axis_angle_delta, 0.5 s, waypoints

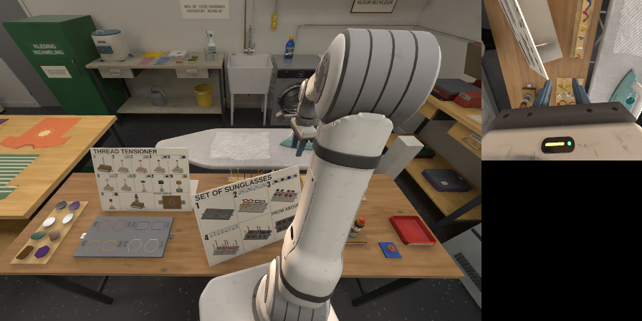R 478 -208 1168, 0 1 -100, 99 -10 0, 40. Base. Head -14 44. Camera 4 130 1636, 69 -17 -70, -24 -97 0

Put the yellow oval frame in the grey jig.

position: 0.9 -12.1 -15.4; rotation: -0.08 -0.02 -1.00 5.3
base: 0.1 0.0 -0.1
